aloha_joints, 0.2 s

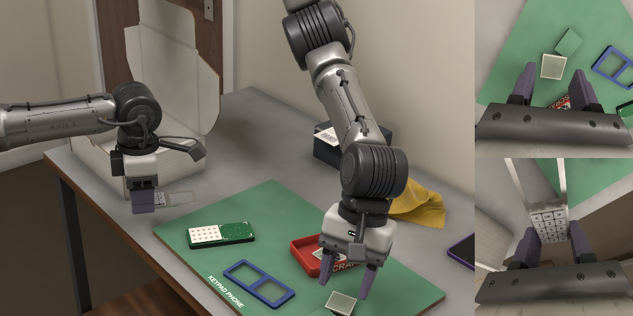R joints 7 32 -71 118 17 -90 8, 196 -106 61, 0 -2 -100, 90 -43 0, 43. L joints 38 -1 -42 49 35 -71 -34, 570 16 63, 4 -23 -97, -89 -45 7, 49. Torso joints 540. Base. Camera 1031 -547 680, -68 53 -50, 62 79 0
[0.656, -0.010, -0.734, 0.856, 0.607, -1.246, -0.599, 0.52, 0.127, 0.566, -1.238, 2.053, 0.296, -1.570, 0.148, 0.46, 0.540, 0.000, 0.000, 0.000]

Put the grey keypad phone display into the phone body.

[0.657, -0.012, -0.734, 0.849, 0.608, -1.242, -0.603, 0.52, 0.127, 0.566, -1.237, 2.053, 0.296, -1.570, 0.148, 0.35, 0.540, 0.000, 0.000, 0.000]
